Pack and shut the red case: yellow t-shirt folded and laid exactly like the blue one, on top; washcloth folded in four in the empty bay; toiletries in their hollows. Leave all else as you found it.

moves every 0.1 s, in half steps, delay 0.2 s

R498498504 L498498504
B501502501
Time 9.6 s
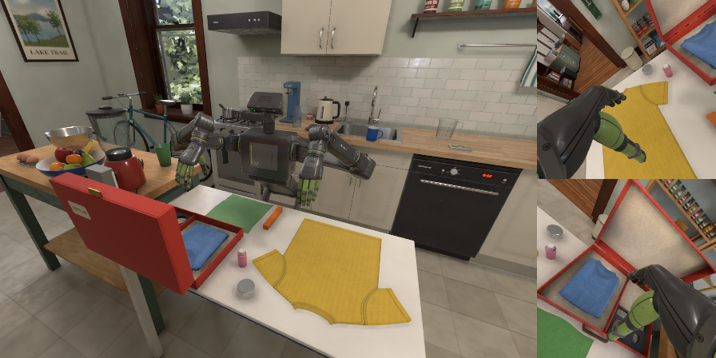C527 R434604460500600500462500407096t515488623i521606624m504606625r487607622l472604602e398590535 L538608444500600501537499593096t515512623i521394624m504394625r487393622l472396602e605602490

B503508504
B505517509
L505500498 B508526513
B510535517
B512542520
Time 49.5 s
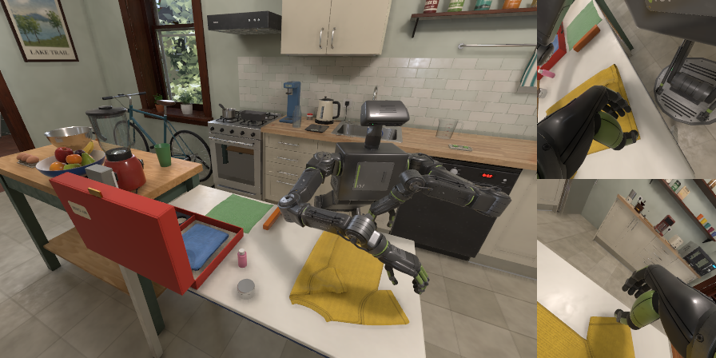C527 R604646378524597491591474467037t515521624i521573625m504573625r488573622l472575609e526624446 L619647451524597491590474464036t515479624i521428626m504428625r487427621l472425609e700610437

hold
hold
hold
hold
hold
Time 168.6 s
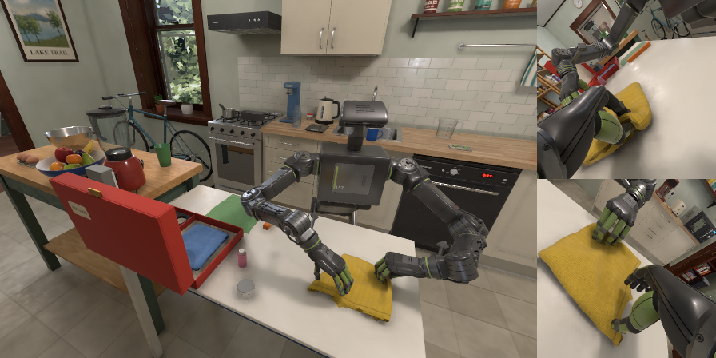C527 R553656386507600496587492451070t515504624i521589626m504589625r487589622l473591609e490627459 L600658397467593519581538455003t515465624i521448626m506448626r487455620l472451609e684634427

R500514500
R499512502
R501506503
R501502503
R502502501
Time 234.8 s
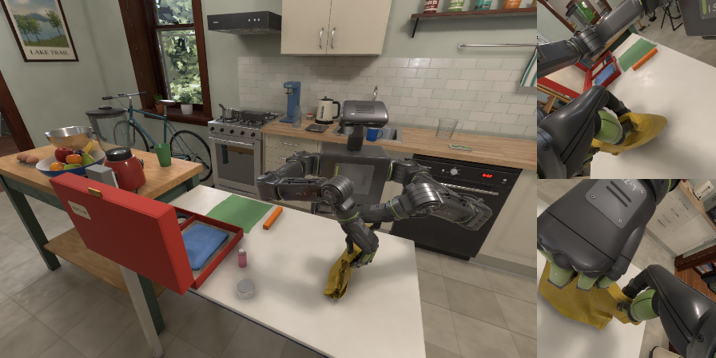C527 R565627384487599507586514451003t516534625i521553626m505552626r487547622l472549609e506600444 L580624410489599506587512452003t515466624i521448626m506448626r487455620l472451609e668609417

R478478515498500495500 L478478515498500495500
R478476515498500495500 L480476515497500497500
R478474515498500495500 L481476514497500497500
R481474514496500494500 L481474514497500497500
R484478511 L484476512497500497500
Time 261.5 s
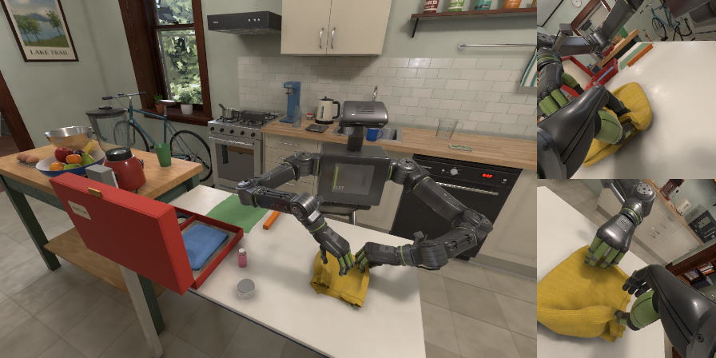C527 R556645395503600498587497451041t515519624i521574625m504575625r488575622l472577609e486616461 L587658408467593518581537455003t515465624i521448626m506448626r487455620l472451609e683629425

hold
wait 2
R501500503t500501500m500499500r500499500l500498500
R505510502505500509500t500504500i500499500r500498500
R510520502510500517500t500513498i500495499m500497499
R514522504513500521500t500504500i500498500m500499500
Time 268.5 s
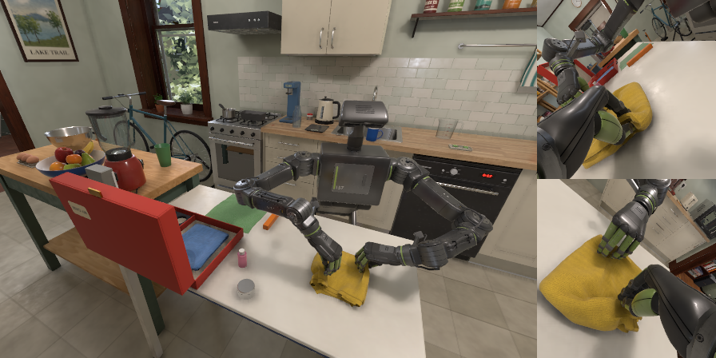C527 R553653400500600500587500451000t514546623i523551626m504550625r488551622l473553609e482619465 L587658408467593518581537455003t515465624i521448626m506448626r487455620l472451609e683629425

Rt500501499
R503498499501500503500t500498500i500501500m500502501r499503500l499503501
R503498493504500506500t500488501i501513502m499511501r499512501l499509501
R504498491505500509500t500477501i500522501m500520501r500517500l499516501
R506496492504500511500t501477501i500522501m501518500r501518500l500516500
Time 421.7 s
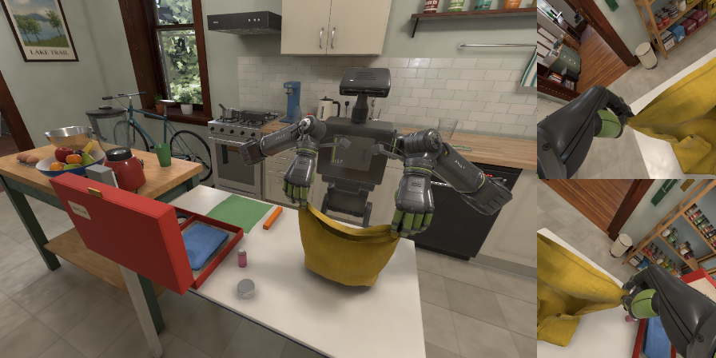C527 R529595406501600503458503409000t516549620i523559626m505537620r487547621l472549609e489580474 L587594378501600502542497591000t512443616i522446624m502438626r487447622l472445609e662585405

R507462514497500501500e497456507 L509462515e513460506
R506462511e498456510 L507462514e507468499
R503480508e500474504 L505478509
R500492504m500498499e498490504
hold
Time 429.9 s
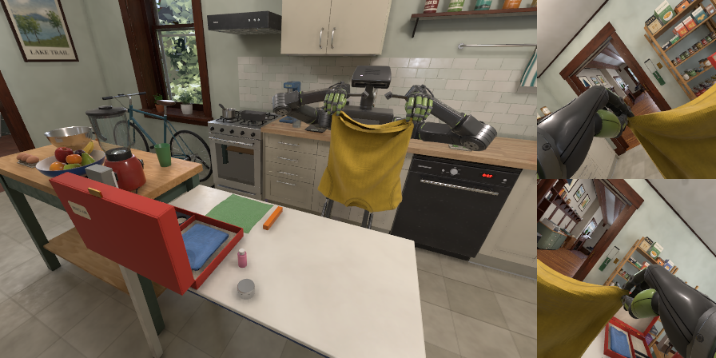C527 R571548498470571436471429436000t516549620i523559626m505537620r487547621l472549609e521549566 L631547470470571436530571564000t511443617i522446624m502438626r487447622l472445609e714567488

hold
hold
hold
hold
hold
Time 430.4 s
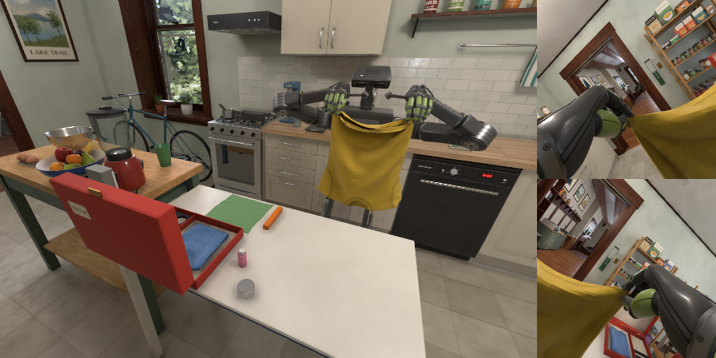C527 R571548498470571436471429436000t516549620i523559626m505537620r487547621l472549609e521549566 L631547470470571436530571564000t511443617i522446624m502438626r487447622l472445609e714567488

hold
hold
hold
hold
hold
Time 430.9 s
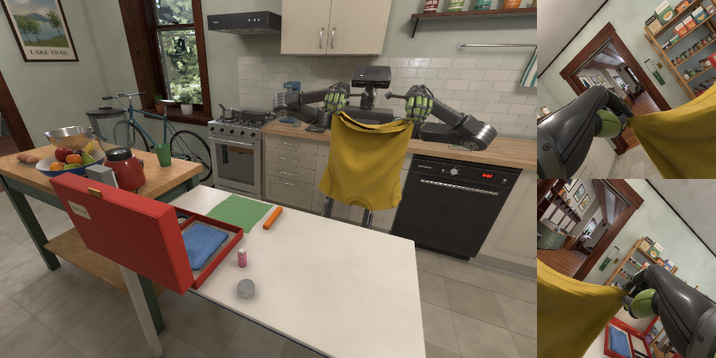C527 R571548498470571436471429436000t516549620i523559626m505537620r487547621l472549609e521549566 L631547470470571436530571564000t511443617i522446624m502438626r487447622l472445609e714567488

hold
hold
hold
hold
hold
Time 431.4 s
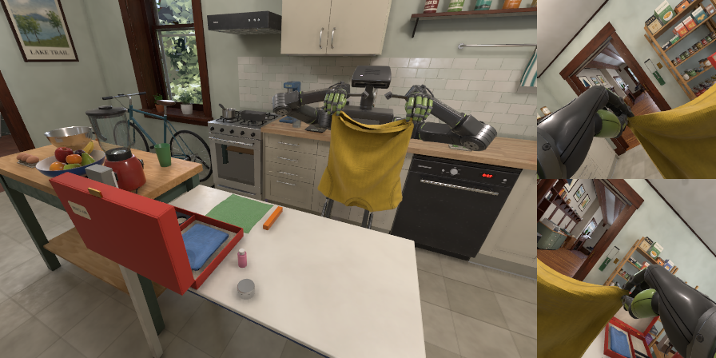C527 R571548498470571436470429436000t516549620i523559626m505537620r487547621l472549609e521549566 L631547470470571436530571564000t511443617i522446624m502438626r487447622l472445609e714567488

hold
hold
hold
hold
hold
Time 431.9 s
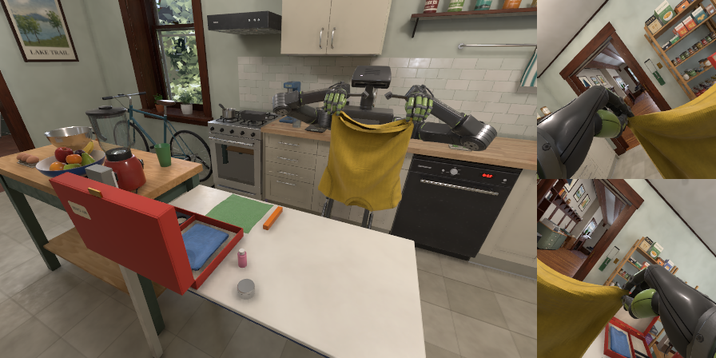C527 R571548498470571436470429436000t516549620i523559626m505537620r487547621l472549609e521549566 L631547470470571436530571564000t511443617i522446624m502438626r487447622l472445609e714567488

hold
hold
hold
hold
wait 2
R499524502505500498500 L499522502505500498500
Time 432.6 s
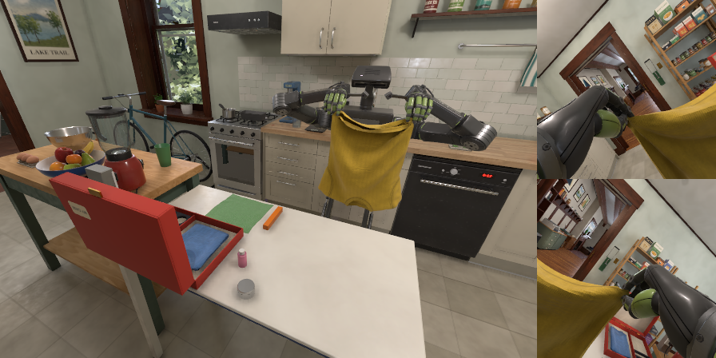C527 R571548498470571436471429436000t516549620i523559626m505537620r487547621l472549609e521549566 L631547470470571436530571564000t511443617i522446624m502438626r487447622l472445609e714567488

R498548499511500494500 L498548499511500494500
R498558499514500493500 L498560499514500493500
R498558499514500493500 L498558499514500493500
R499558502514500493500 L499558502514500493500
R499558502514500493500e495522498 L499558502514500493500
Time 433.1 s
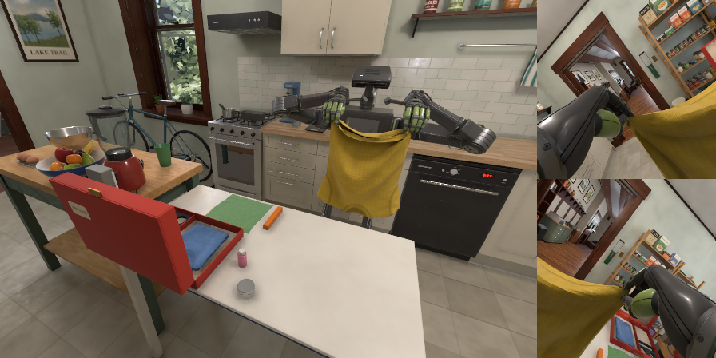C527 R571559498473577442468436430000t516549620i523559626m505537620r487547621l472549609e520553564 L631558470473577442532564570000t511443617i522446624m502438626r487447622l472445609e714570488

R499556502513500495500 L500558500513500495500
R498556499513500495500 L498556499513500495500
R498558499514500493500 L498556499514500493500
R498558499514500493500 L498558499514500493500e505516504
R498556499514500493500 L498558499514500493500e509518504
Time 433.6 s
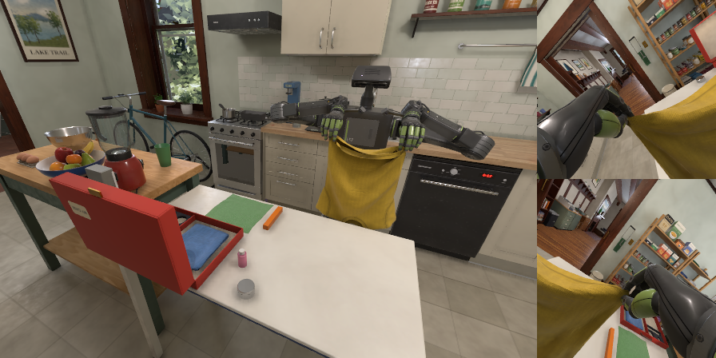C527 R571575498478585452465447423000t516549620i523559626m505537620r487547621l472549609e518560563 L631574470478585453535552577000t511443617i522446624m502438626r487447622l472445609e716577488

R497556501514500493500 L499556502512500492500e505522502
R497556501514500493500 L500558500514500493500e505520504
R498558499514500493500 L498558499514500493500
R498558495511500494500 L496558494511500494500
R496556489511500494500e497526501 L493556490511500494500
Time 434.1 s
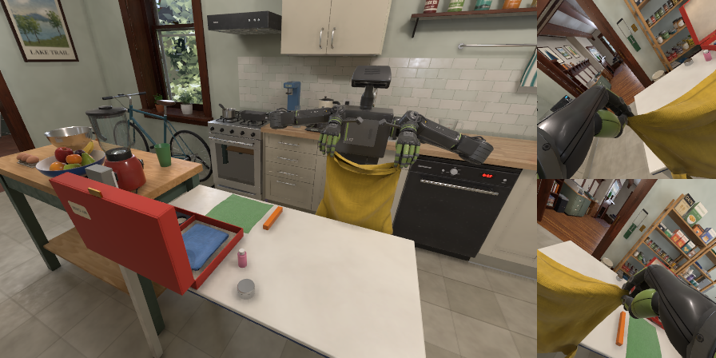C527 R570592497484592464462461416000t516550620i523559626m505537620r487547621l472549609e517568563 L631591469483592464538539584000t511443617i522446624m502438626r487447622l472445609e718582489

R492556488511500494500e496522505 L494556489511500494500
R492556488511500494500 L492556488511500494500
R494556489511500494500 L492556488511500496500
R492554488511500494500 L494556489511500496500
R492556488511500494500 L494558489511500494500
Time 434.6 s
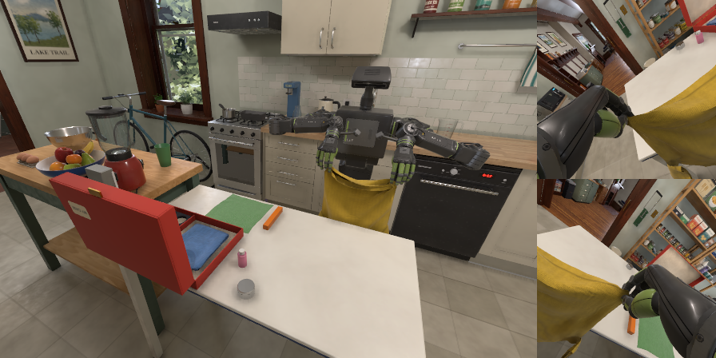C527 R569608494489596475460472413000t516550620i523559626m505537620r487547621l472549609e516576563 L629607467489596475540527587000t511443616i522446624m502438626r487447622l472445609e718589490

R494556489511500496500 L494558489511500494500e495514502
R494556489511500496500 L492556488511500494500
R493556486511500494500 L492554488511500494500
R488550477511500494500 L487550479511500494500
R484542467511500494500 L485544469513500495500
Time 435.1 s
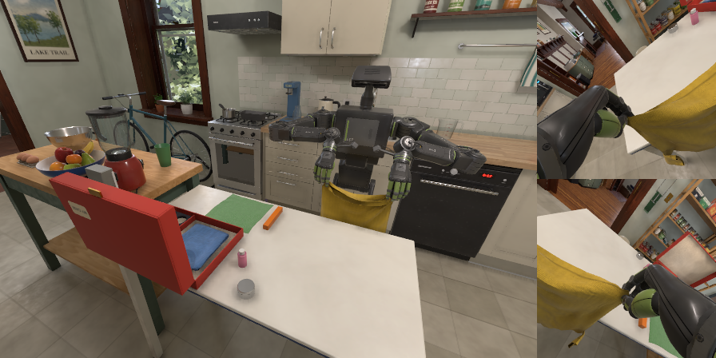C527 R567624491493599486459484410000t516550620i523559626m505537620r487547621l472549609e516584563 L628623463494599486541516590000t511443616i522446624m502438626r487447622l472445609e717594490

R484538462514500493500 L483540464513500495500
R483540464514500493500e511508485 L484540462511500494500
R483538464511500494500e511506485 L483540464512500492500
R483538464511500494500 L483540464514500493500
R481540463511500494500 L481540463513500495500
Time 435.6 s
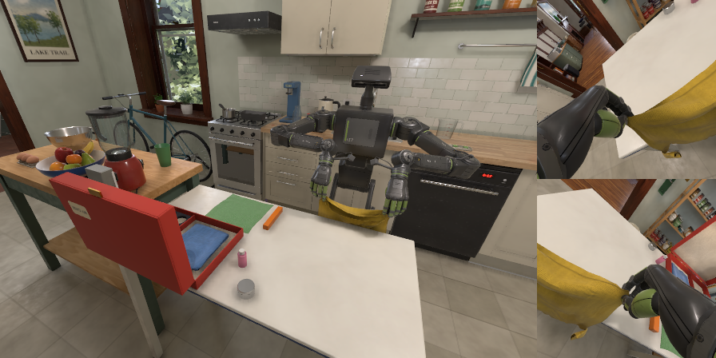C527 R563637482499600499458498409000t516550620i523559626m505537620r487547621l472549609e519588561 L624636454499600498542502591000t511443616i522446624m502438626r487447622l472445609e711598489

R483538464511500494500 L484538467511500494500
R490522478508502497500 L491522481506500496500
hold
hold
L501496503
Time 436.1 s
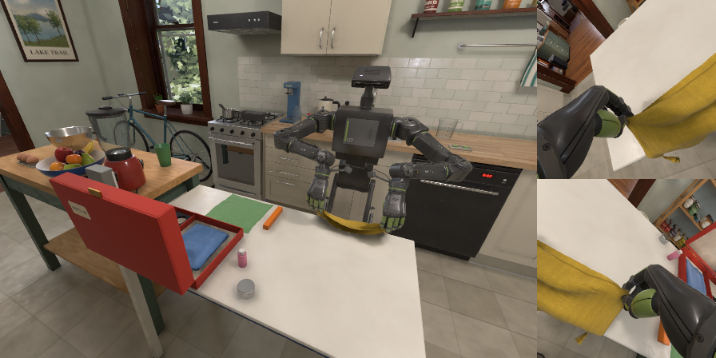C527 R560646474504600509458509410000t516550620i523559626m505537620r487547621l472549609e523592556 L620645446504600509542491590000t511443616i522446624m502438626r487447622l472445609e702601487

hold
hold
hold
B501500500
B505500500
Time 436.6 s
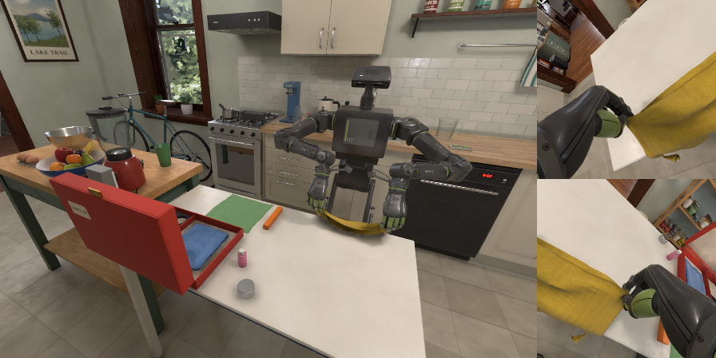C527 R560646474504600508458509410000t516550620i523559626m505537620r487547621l472549609e523591556 L620645446504600508542491590000t511443616i522446624m502438626r487447622l472445609e702601487

B513500500
B521500500
B529500500
B536500501
B542500501
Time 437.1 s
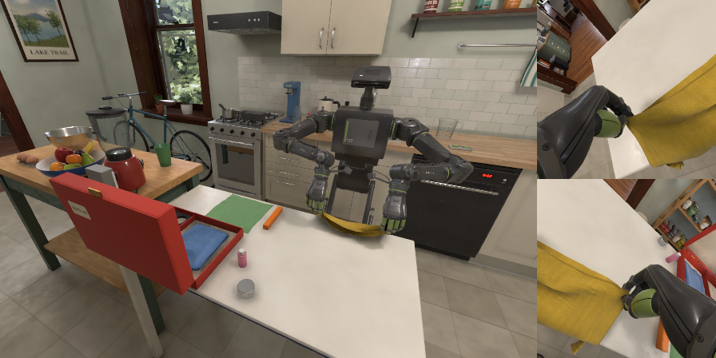C527 R557645469503600508458509410000t516550620i523559626m505537620r487547621l472549609e521592551 L618645441504600508542491590000t511443616i522446624m502438626r487447622l472445609e700601482

B547499500
B551499500
B554500501
B556500501
B556500501
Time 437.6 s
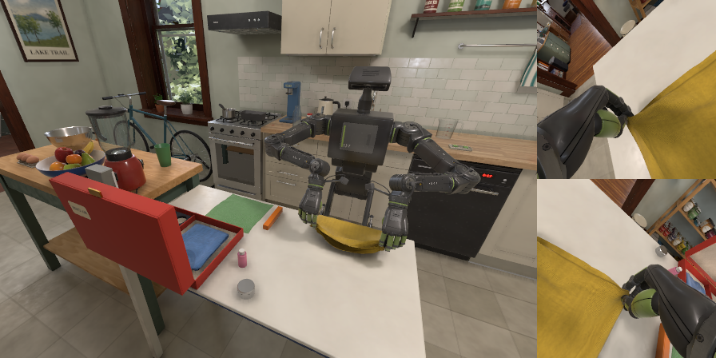C527 R547646446504600508458509410000t516550620i523559626m505537620r487547621l472549609e511592530 L607645418504600508542491590000t511443616i522446624m502438626r487447622l472445609e690601461

B556500501
B554500500
B551499500
B546499500
B541500501
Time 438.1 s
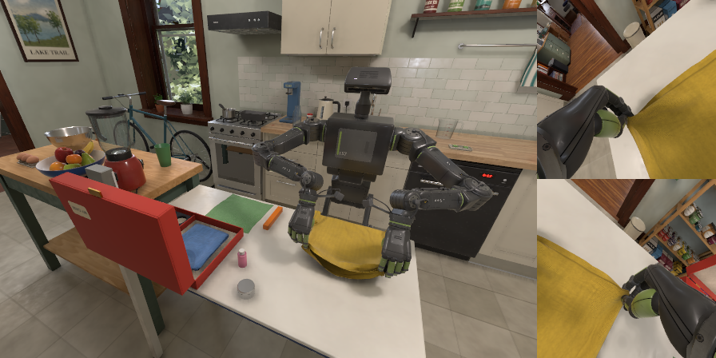C527 R535646418504600508458509410000t516550620i523559626m505537620r487547621l472549609e499591502 L595645390504600508542491591000t511443616i522446624m502438626r487447622l472445609e679601434

B535500501
B529500500
B521500500
B513500500
hold
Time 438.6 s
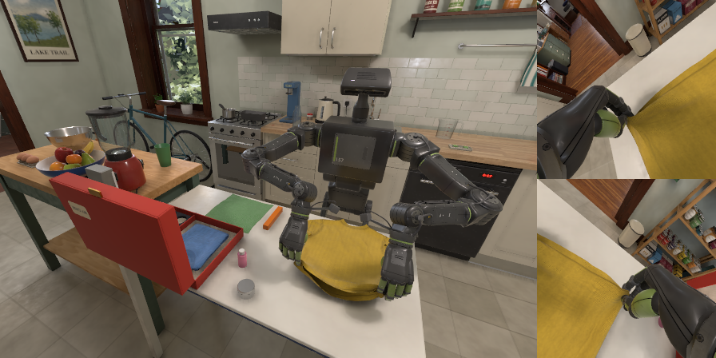C527 R527646400504600508458509409000t516550620i523559626m505537620r487547621l472549609e490591483 L587645372504600508541491591000t511443616i522446624m502438626r487447622l472445609e670601415

hold
hold
hold
hold
hold
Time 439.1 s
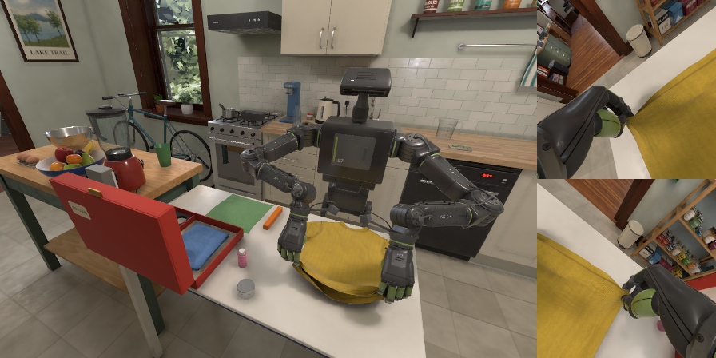C527 R526645399503600508458508409000t516550620i523559626m505537620r487547621l472549609e489591480 L587644371504600508541491591000t511443616i522446624m502438626r487447622l472445609e669601412

hold
hold
hold
hold
hold
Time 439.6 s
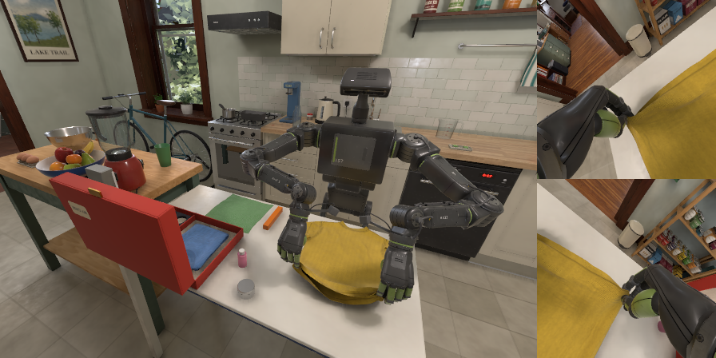C527 R526646398504600508458509409000t516550620i523559626m505537620r487547621l472549609e489591479 L587645371504600508541491591000t511443616i522446624m502438626r487447622l472445609e669601412

hold
hold
R495508491503500497500 L496508489503500497500
R487520479508500497500 L491520476508500497500
R484524471509500495500 L489524471509500495500
R484524471509500495500 L489524471509500495500
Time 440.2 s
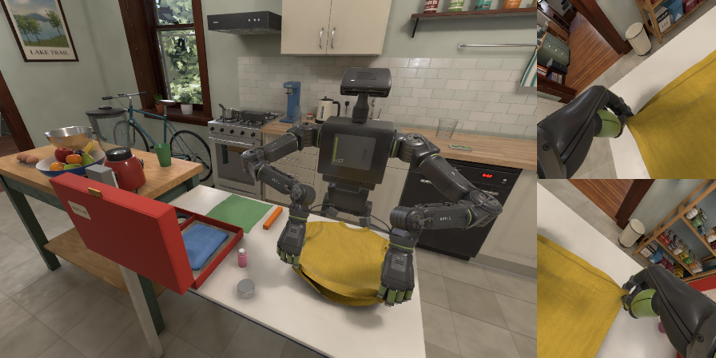C527 R525647397505599510459511410000t516550620i523559626m505537620r487547621l472549609e489592479 L586646369505599510541489590000t511443616i522446624m502438626r487447622l472445609e668601412

R485524474509500495500 L488524473508500497500
R486524477508500497500 L490524474508500497500
R486522477508500497500 L490522472509500495500
R487522475508500497500 L490522474509502495500
R487518479506500496500 L492518479506500496500
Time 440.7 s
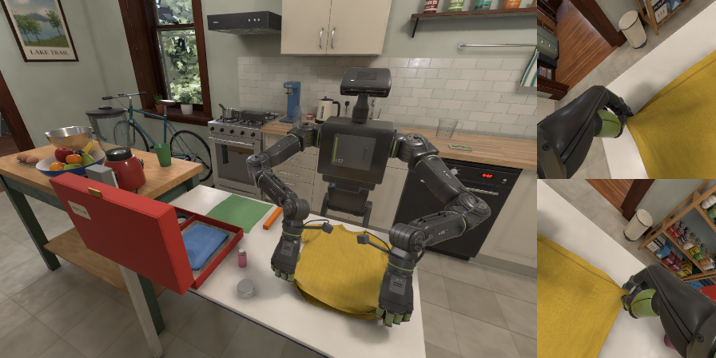C527 R521655390509598519459521411000t516550620i523559626m505537620r487547621l472549609e495594474 L583654361509598519541479589000t511443616i522446624m502438626r487447622l472445609e658602410

R490514487506500496500 L495512487505500498500
R493512490505502498500 L496508489505500498500
R496512489504500500500 L496508489503500497500
R493512490504500500500 L494510489503500497500
R493512490503500497500 L496510489503500497500
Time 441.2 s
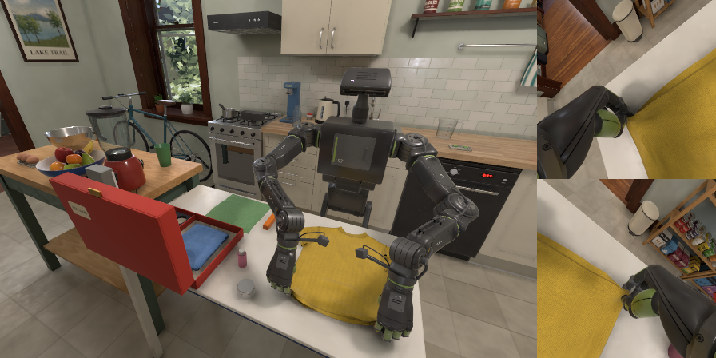C527 R519660385512596526460528413000t516550620i523559626m505537620r487547621l472549609e502596468 L581658356512596526540472587000t511443616i522446624m502438626r487447622l472445609e649603410

L498506495503500499500
R498500499
hold
hold
R499500502497500501500t505527482i497474488 L499500502497500501500t509480486m502515493
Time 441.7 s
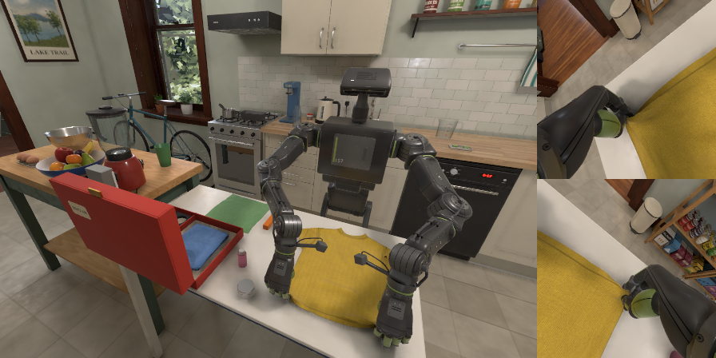C527 R518662383513595528460530413000t516550620i523559626m505537620r487547621l472549609e506597466 L581660354513595528540470586000t511443616i522446624m502437626r487447622l472445609e644602410

R498498499495500502500t503515491i497482493m500508503r500507501l498507501 L498500499495500502500t507492495i498511495m502508496r500494501l499494501
R496498498494500504500t500489502i499502498m499521505r499518502l498518502 L498498499494500504500t504519505i499492500m501496498r500484501l499484501
R498498499494500504500t500468505i500515499m499540508r500526500l500524501 L500498500492500503500t504538508i499479501m501489499r500480500l500480500
R498496499492500503500t499463505i500517499m499535507r500518500l502520499 L499498497492500503500t505543509i499475502m502489499r500486499
R499496497492500503500t499470503i499518500r501509499l502512499 L498496499492500503500t505535504i499480500m501489500r500490499l501490499
